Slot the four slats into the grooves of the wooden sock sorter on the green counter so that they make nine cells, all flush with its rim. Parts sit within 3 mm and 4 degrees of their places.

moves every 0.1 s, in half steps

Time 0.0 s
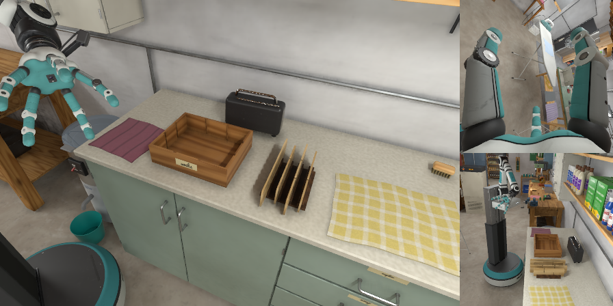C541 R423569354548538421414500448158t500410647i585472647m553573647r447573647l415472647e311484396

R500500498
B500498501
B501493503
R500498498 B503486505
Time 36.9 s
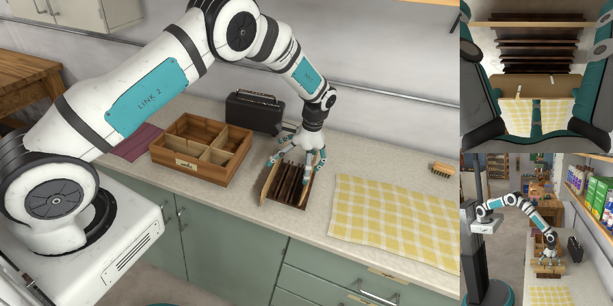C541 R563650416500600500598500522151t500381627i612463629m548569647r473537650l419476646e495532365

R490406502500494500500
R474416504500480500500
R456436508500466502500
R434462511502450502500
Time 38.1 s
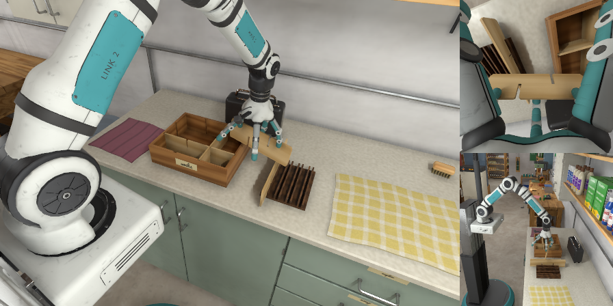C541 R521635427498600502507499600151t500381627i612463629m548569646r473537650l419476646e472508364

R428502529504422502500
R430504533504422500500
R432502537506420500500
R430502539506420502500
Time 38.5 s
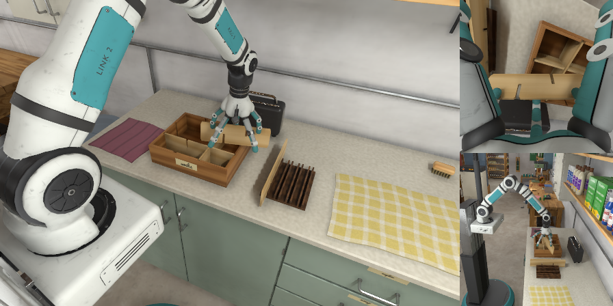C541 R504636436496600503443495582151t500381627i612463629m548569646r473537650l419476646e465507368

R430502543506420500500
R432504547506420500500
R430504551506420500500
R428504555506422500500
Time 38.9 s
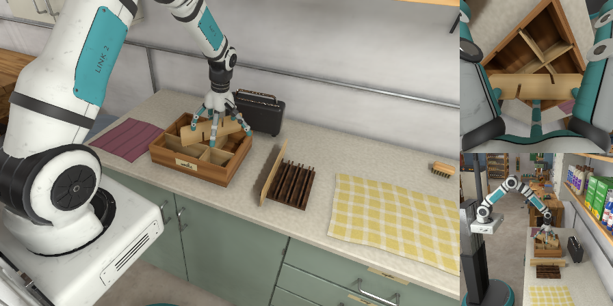C541 R488637447494600503407493535151t500381627i612463629m548569646r473537650l419476646e460509373

R427502557506424500500
R434500551506430500500
R444500543506440500500
R460500530506458500500
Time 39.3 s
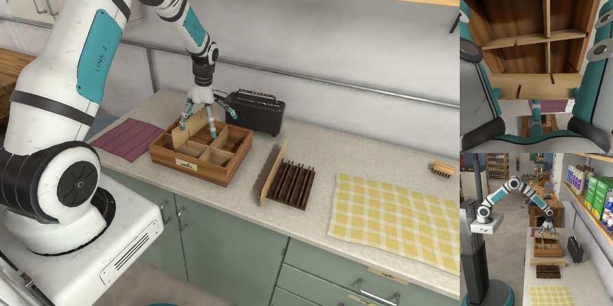C541 R475638458493600503401494486151t500381627i612463629m548569646r473537650l419476646e454512379

R474500518504476500500
R490496508502488500500
R498496500502496500500
hold
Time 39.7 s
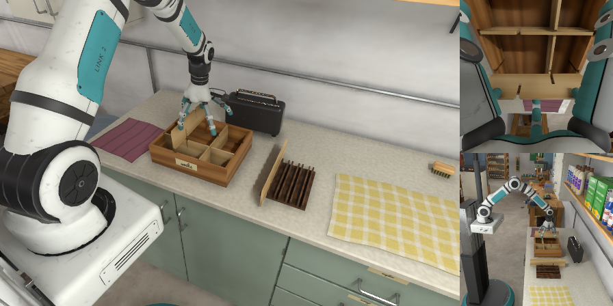C541 R472638460493600504403494478151t500381627i612463629m548569646r473537650l419476646e452513380

R500498496
hold
hold
R502498496
hold
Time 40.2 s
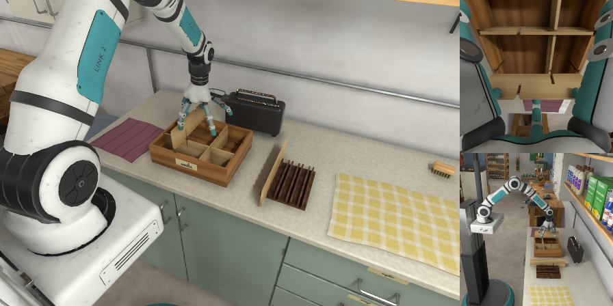C541 R472638460493600504402494479151t500381627i612463629m548569646r473537650l419476646e452513380

hold
hold
R502506498
R504516500500502502500
R504518500
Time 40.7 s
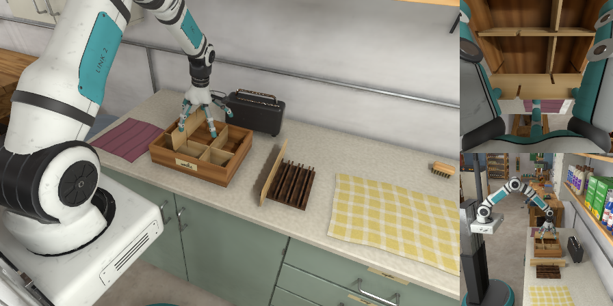C541 R473641460492600504402493479151t500381627i612463629m548569646r473537650l419476646e453514381

R502516496502500500500
R498512494506500498500
R498510492508500496500
R498508490508500498500
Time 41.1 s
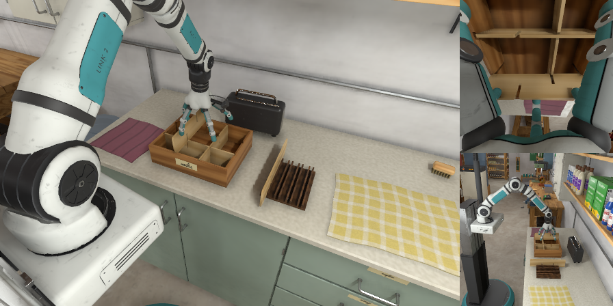C541 R473644460494599508402496479151t500381627i612463629m548569646r473537650l419476646e453514381

R498510490
R500518496496500502500
R502528500492500504500
R502540502492500504500
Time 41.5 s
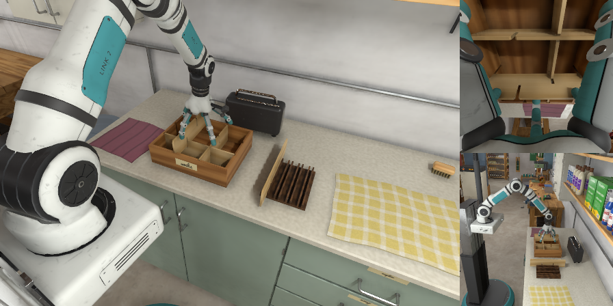C541 R472648460493600506402494479150t500381627i612463629m548569647r473537650l419476646e454517383

R504546502494500502500
R502548500
R502546498
R500536496
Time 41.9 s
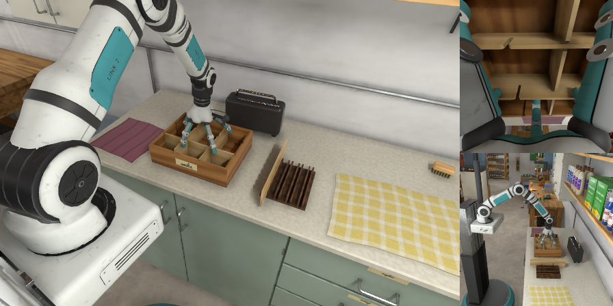C541 R473660460492600503402493480150t500381627i612463629m548569647r473537650l419476646e456524388

R500522498
R500510496
hold
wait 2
Rm502497500r491513500l502496501
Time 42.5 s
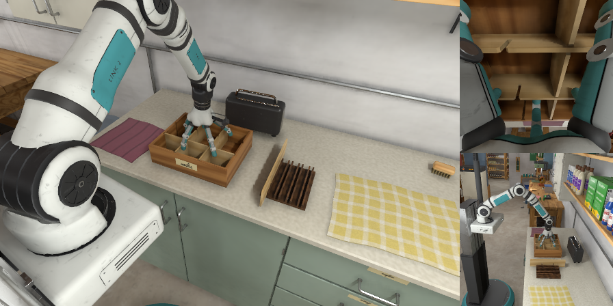C541 R473662460492600504402493480151t500381627i612463629m548569646r473537650l419476646e456526390

Rm503496501r490514500l504494502
Rm504495501r489515500l505493502
Rm500499500r495506498l501499500
Rm498501500r499500498l499503499
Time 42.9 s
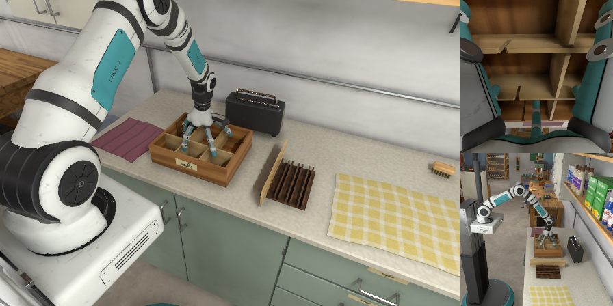C541 R473662460492600503402493480158t500381627i612463629m551565647r463552650l423470648e456526390

Rm498502500r501499498l498504499
Rm499502500r502498498
Rr502498498
hold
hold
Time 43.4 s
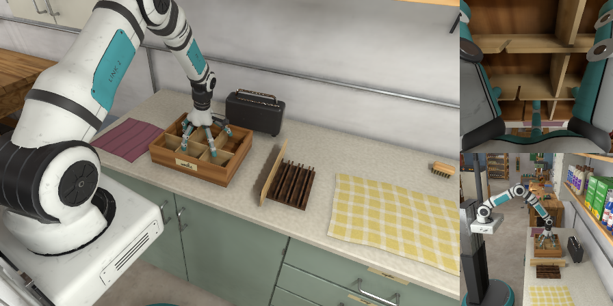C541 R473662460492600503402493480158t500381627i612463629m549568647r465548647l421474647e456526390

R502492498
R504484496
R506468494
R510452492
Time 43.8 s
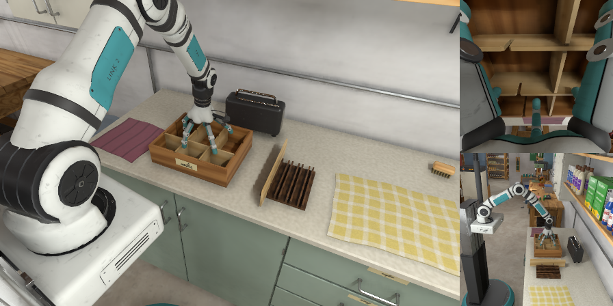C541 R474657460492600504402493480158t500381627i612463629m549568647r465548647l421474647e456524388

R524446484
R542450476500500498500
R566466465
R584482457498498498500
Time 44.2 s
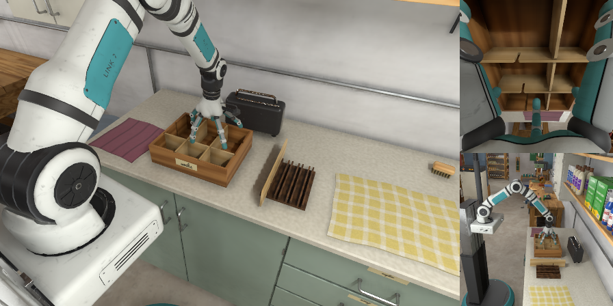C541 R485649454493600504402494479158t500381627i612463629m549568647r465548647l421474647e459518382

R596494449
R600498447498500496500
R602500445
R600500447498500496500
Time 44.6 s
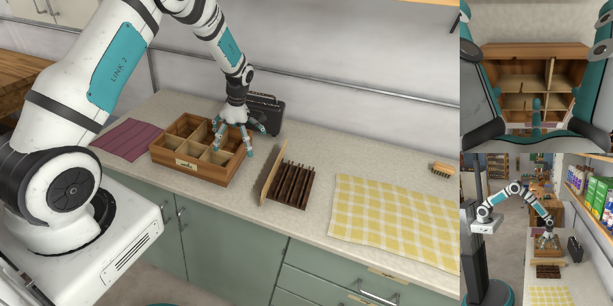C541 R507649443495600502402495479158t500381627i612463629m549568647r465548647l421474647e468518378

R600498447498500496500
R602498447498500496500
R602500447498500496500
R600500447498500496500
